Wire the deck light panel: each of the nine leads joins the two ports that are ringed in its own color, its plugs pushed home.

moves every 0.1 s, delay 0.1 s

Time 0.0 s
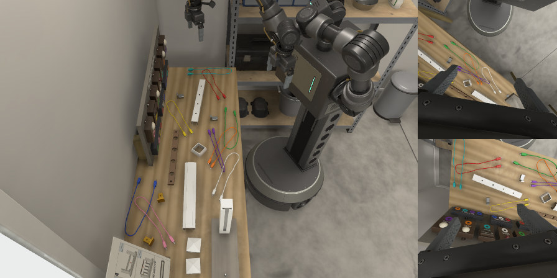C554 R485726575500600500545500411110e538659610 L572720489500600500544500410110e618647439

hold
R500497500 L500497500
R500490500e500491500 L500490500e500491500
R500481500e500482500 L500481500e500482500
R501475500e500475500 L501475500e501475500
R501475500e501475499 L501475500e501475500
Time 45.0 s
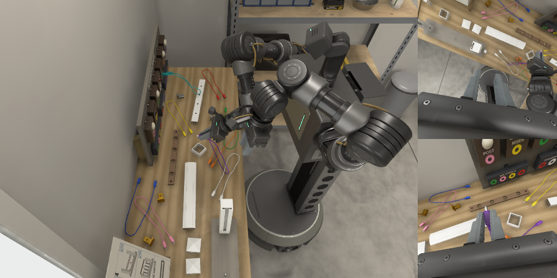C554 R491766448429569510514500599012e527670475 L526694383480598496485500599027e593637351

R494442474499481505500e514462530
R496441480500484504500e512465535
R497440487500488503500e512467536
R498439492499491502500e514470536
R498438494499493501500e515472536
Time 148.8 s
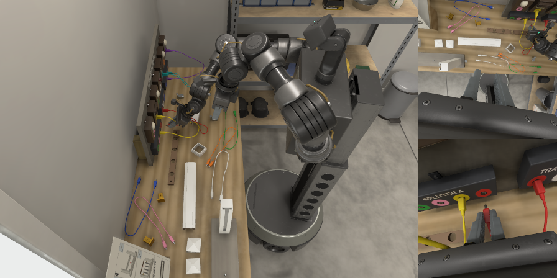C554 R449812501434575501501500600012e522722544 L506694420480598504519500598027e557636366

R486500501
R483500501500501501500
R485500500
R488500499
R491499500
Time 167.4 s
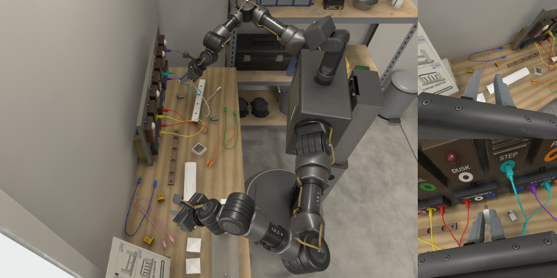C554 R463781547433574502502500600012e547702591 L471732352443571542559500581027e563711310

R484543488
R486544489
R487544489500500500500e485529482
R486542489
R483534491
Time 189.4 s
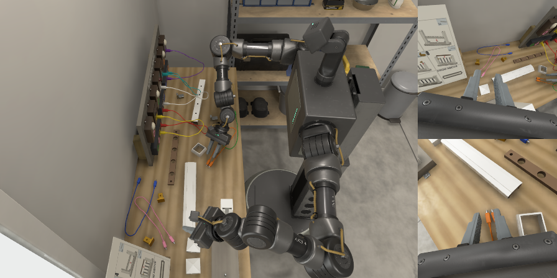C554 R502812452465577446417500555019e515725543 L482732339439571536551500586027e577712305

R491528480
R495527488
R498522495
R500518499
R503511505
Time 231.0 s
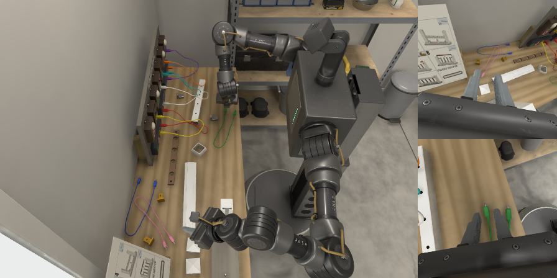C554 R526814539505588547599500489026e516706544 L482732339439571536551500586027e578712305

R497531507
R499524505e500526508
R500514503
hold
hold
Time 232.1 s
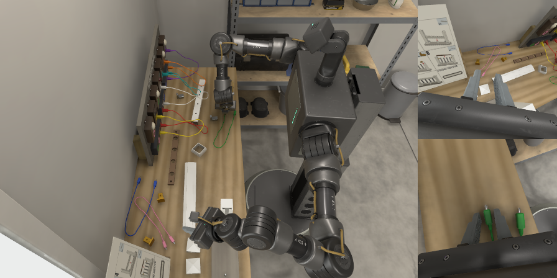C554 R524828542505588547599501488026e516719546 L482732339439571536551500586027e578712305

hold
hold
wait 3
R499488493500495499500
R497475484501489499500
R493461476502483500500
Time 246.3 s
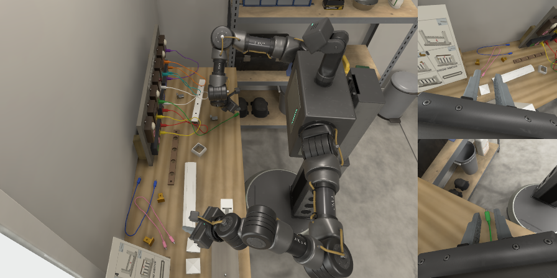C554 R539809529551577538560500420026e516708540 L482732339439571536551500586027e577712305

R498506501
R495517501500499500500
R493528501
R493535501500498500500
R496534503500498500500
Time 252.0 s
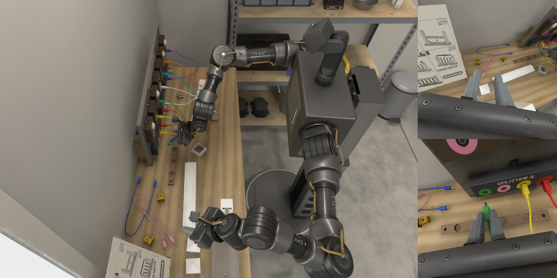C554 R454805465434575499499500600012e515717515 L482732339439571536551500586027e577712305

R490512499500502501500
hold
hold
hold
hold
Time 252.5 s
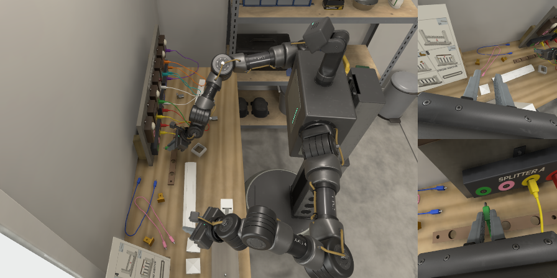C554 R450812465433575501502500600012e515725513 L482733339439571536551500586027e578711305

R491501501
R482501501500500499500
R479501500
R482500500e501508498
R485500500e501509499
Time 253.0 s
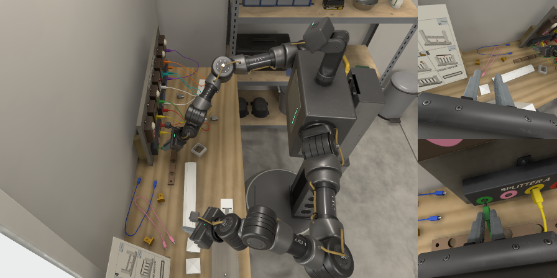C554 R444812465434575501501500600012e516727511 L482733339439571536551500586027e578711305

R486499501499500501500e501508498
R483500501e501507496
R481500501
hold
hold
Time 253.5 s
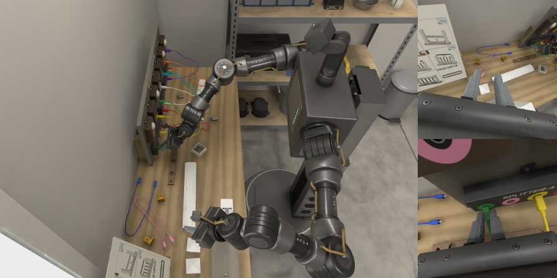C554 R441812465436577501501500600012e516730510 L483732339439570536551501586027e577712305

R489501501
R494501501
R497501501
R500500500
hold
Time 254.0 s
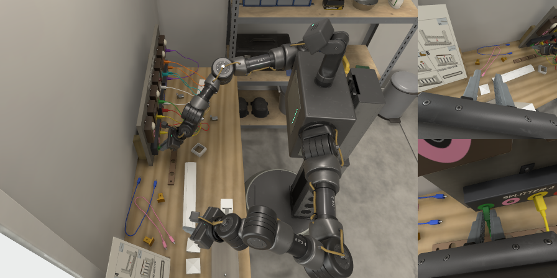C554 R441812465435576500501500600012e516729511 L482732339439571536551500586027e577712305

hold
hold
R500500500500500500514
hold
hold
R500500500
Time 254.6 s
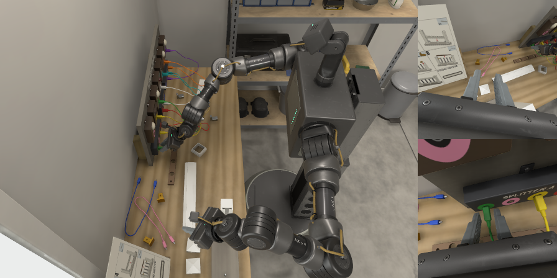C554 R441812465434576500501500600026e516729512 L482733339439571536551500586027e577712305

hold
hold
R508491501
R515480501
R518464504500500499500
R517454507500501496500
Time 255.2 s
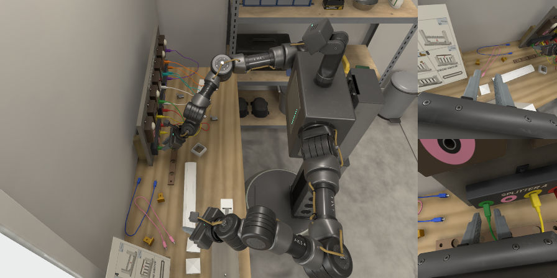C554 R445807465434575500501500600026e515726514 L482733339439571536551500586027e577712305

R516446509500501495500
R516445510501501494500
R519446512501501494500
R522448514500502493500
R527452516500502493500e507454517
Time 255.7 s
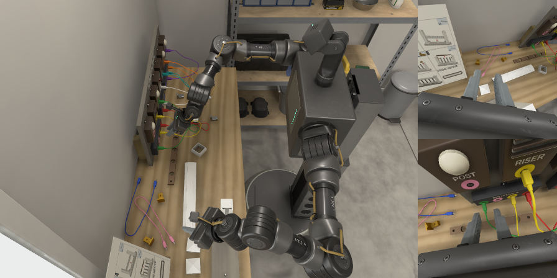C554 R453782470441580501502500600026e515708521 L482733339439571536551500586027e577712305

R529454517500501494500e512444514
R531457518500501494500e516443515
R533459518500501494500e519448516
R533459519500501494500e521451517
R533459519500501494500e524452517
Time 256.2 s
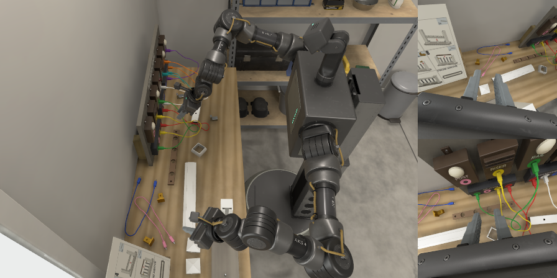C554 R468761477448586502504500600026e521684530 L482733339439571536551500586027e577712305

R533459520500501493500e526454517
R533459519500501493500e530454516
R533459519500501494500e532456516
R533459519500502494500e531463518
R534458518500502494500
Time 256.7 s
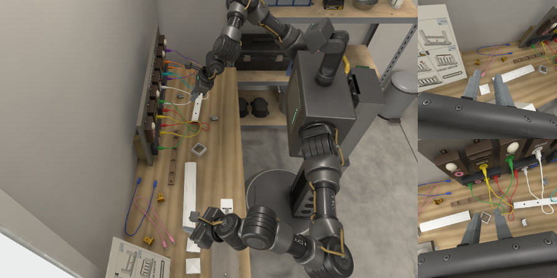C554 R484741486456590502506500600026e534662538 L482732339439571536551500586027e577712305

R533459518500501493500e533470519
R533459519500501494500e538468517
R533459518499501494500e538471518
R534458518499501494500e535476518
R533459518500501494500e533481517
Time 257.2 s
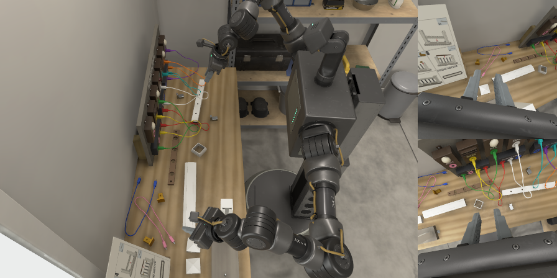C554 R498723494464593503507500600026e551647547 L482733339439571536551500586027e577712305

R533459518500501494500e539479513
R533459518500501494500e544478510
R533459518500501494500e543480508
R533459518499501494500e538484507
R531462517499501494500e537485504
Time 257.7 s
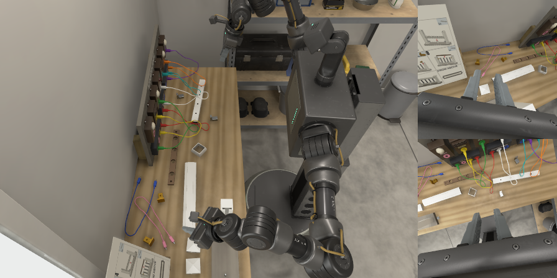C554 R514704502473596502509500600026e570637553 L482733339439571536551500586027e577712305

R526466515499501495500e539485498
R517478510e528489495
hold
R501499500501500499500
hold
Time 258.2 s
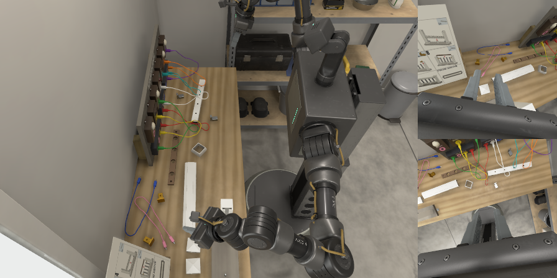C554 R525690508479598502510501599026e584632554 L482732339439571536551500586027e577712305

hold
hold
B500500495
B500500482
R500500501 L499500501 B500500463
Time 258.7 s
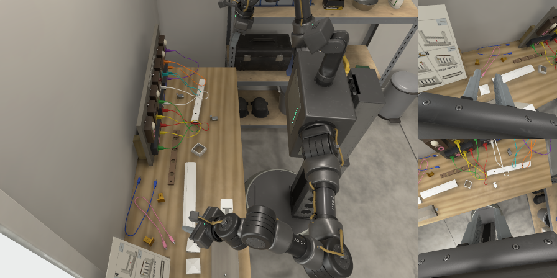C554 R525690509479598502511500599026e584632553 L481732340439571537552500586027e577712305

B500500447
B500500438
L499499503 B500500437
B500500444
B500500456
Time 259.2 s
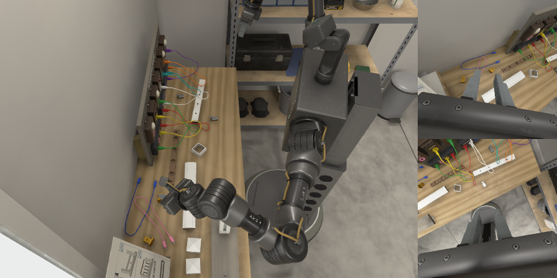C554 R536691527480598506530500595026e601632558 L460732370448571547567500574027e550711315

L501500498 B500500475
L501500498
L501500497
hold
hold
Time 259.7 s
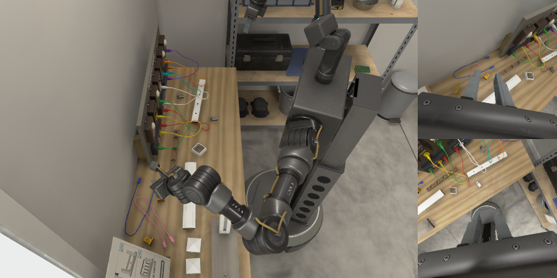C554 R541690531481598508536500593026e610632559 L455733379451571551572500569027e538711322

hold
R500500501
R500500500
hold
hold
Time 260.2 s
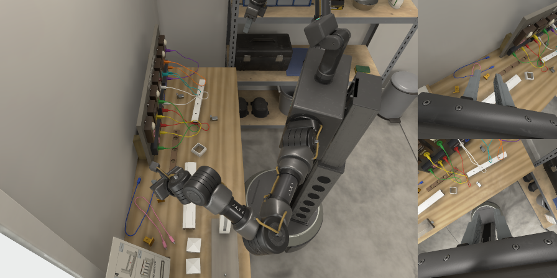C554 R540690531481598508536500593026e610632559 L455732379451571551572500570027e538712322

hold
hold
L500515510500504500500
L500532520499509499500
L500547528499513499500
L500550531499514499500
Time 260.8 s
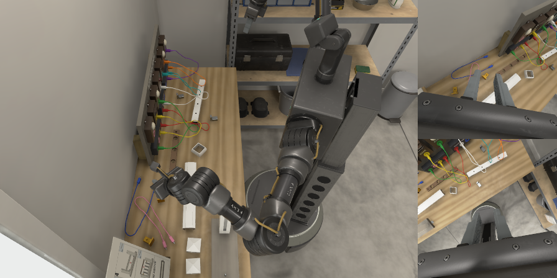C554 R541690531481598508536500593026e609632559 L455738382454571553575500566027e538713322

L501553532499515499500
L501553533499515499500
L501553533499516500500
L501553532499515500500
L500554532499515500500
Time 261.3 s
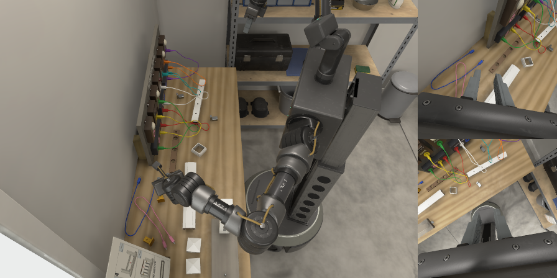C554 R541690531481598508536500593026e609632559 L455763398469573561589500545027e532712325

L500553531499515500500e469506521
L497552531499515500500e465510526
L493552529499515500500
L483548526499516500500
L473545520499516500500
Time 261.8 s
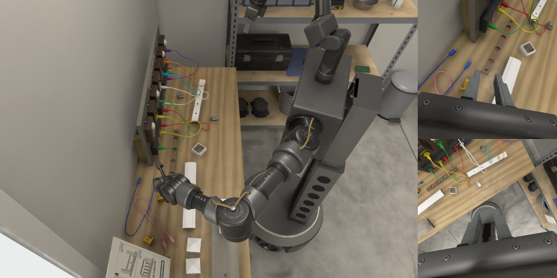C554 R540690531481598508536500593026e609632559 L454789413486575565598500521027e516715336

L462536514499516500500
L457531509498514500500
L458523506498512500500
L466519503499509500500
L480510502499505501500
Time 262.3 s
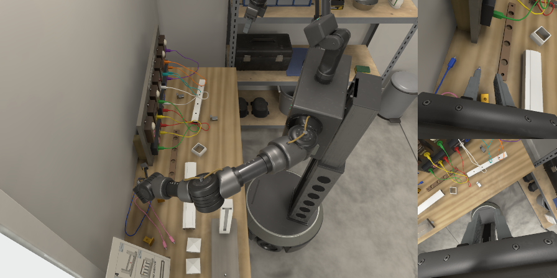C554 R540690531481598508536500593026e609632559 L439806419502576565600500498027e496722363

L492504500
L498499499500500501500
hold
hold
L500500501
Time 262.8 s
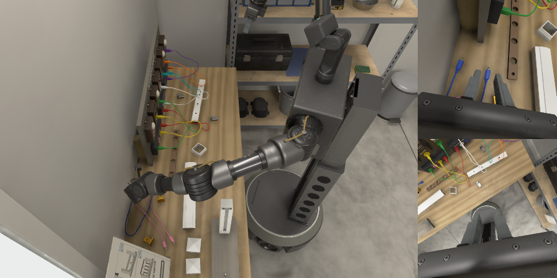C554 R541690531481598508536500593026e609632559 L432809420506576564600500491027e492726372

L502507503
L505520507500501500500
L508532509
L507537511500502500500
L505535510
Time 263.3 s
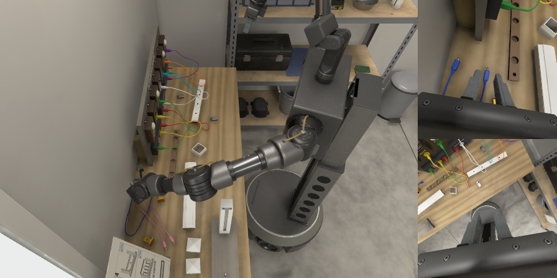C554 R541690531481598508536500593026e609632559 L434816422506576564600500490027e492730373

L504529508
L502519505
hold
L500502501
hold
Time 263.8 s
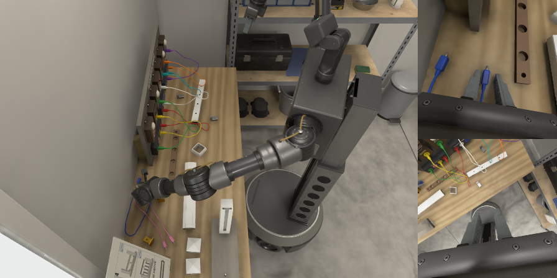C554 R540690531481598508536500593026e609632559 L435828425507576564599500489027e492739378

hold
L500501500500500500474
hold
hold
hold
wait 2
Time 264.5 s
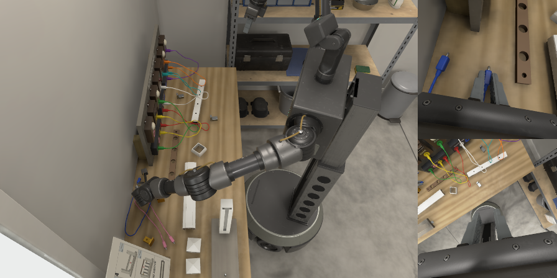C554 R540690531481598508536500593026e609632559 L435828425507576564599500489012e492739378

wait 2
L502487500
L503473500
L502457496500497500500
L501451490501495500500
L499446484502492500500
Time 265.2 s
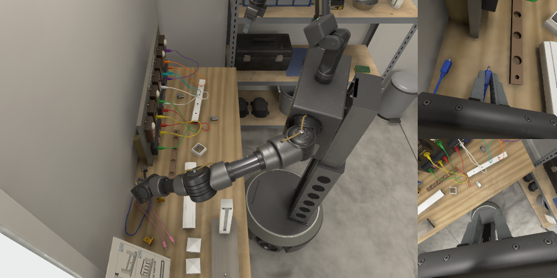C554 R540690531481598508536500593026e609632559 L436822425507577564599500489012e492732373

L497445480502490499500
L497444479502489499500
L496443479502489500500
L497443480502489500500
L497443480502488500500
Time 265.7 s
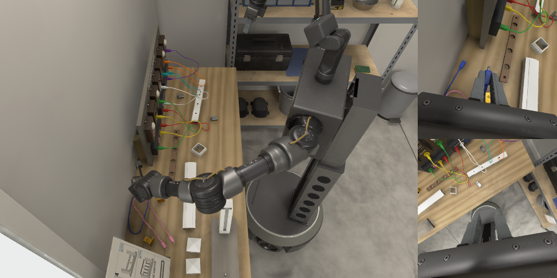C554 R540690531481598508536500593026e609632559 L435795417497575566600500505012e500715356

L496442482503488500500
L496442484503489500500
L496442486503489501500
L496441488502489501500
L497441490502488501500
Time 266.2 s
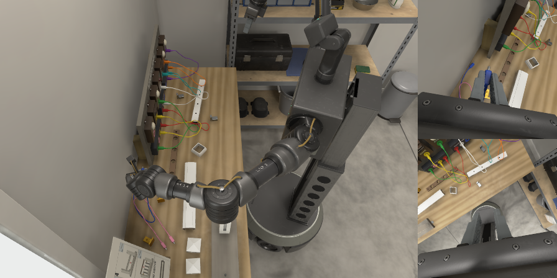C554 R540690531481598508536500593026e609632559 L432765407481571568596500526012e509705345

L497440492503488501500
L497440494503489501500e512480494
L496439494503489501500e510478498
L496440495502489501500e509478500
L497441495502488502500e508479501
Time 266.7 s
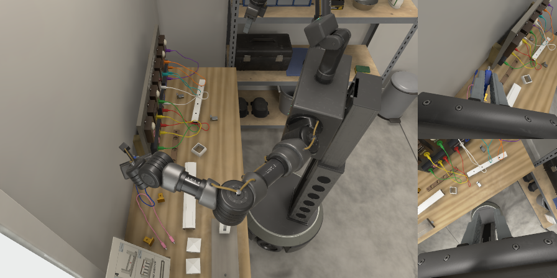C554 R540690531481598508536500593026e609632559 L431735403467568566589500545012e516696340

L496439495502488502500
L497440494503488502500
L497439493503489502500
L497440494502489502500
L496439494502488502500
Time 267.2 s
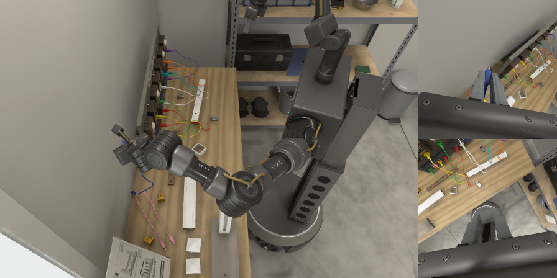C554 R540690531481598508536500593026e609632559 L429706400453564561579500562012e519686342

L496440494502488502500
L497440494502488503500
L497441494502489503500
L497444494502489503500
L498453494501491502500
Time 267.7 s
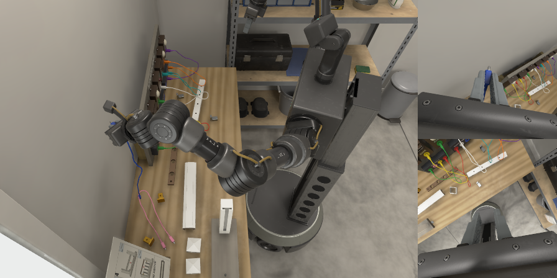C554 R540690531481598508536500593026e609632559 L428677396439559553566500576012e521670351

L499471497500494501500
L499488499
hold
hold
hold
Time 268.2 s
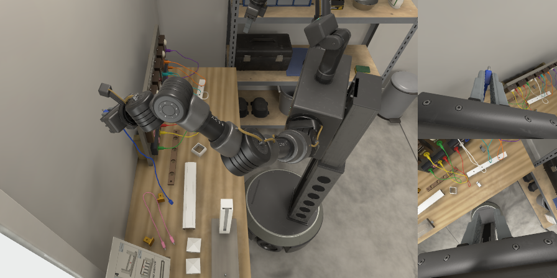C554 R541690531481598508536500593026e610632559 L427664395434558548559500581012e522661359

hold
hold
L501499502
hold
hold
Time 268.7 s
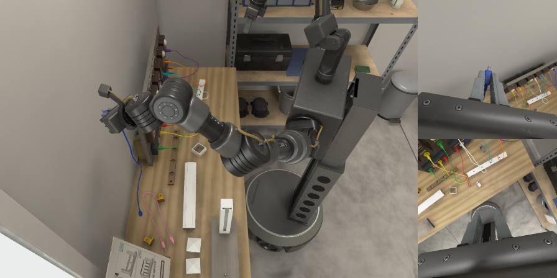C554 R540690531481598508536500593026e610632559 L427664395434558548559500581012e522662359

hold
hold
hold
hold
hold
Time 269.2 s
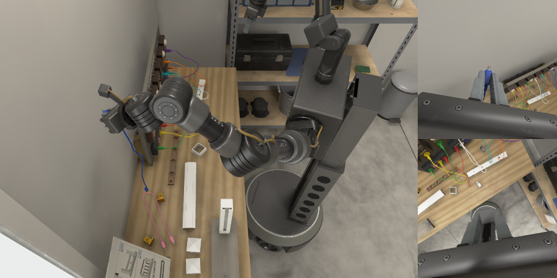C554 R540690531481598508536500593026e610632559 L427664395434558548559500581012e522662359

hold
hold
hold
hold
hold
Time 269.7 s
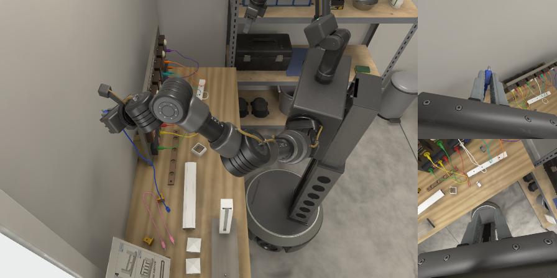C554 R540690531481598508536500593026e610632559 L427664395434558548559500581012e522662359

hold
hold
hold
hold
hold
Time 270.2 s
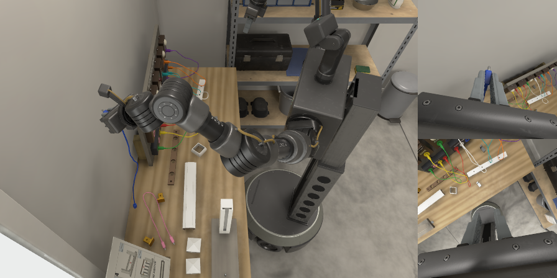C554 R540690531481598508536500593026e610632559 L427664395434558548559500581012e522662359

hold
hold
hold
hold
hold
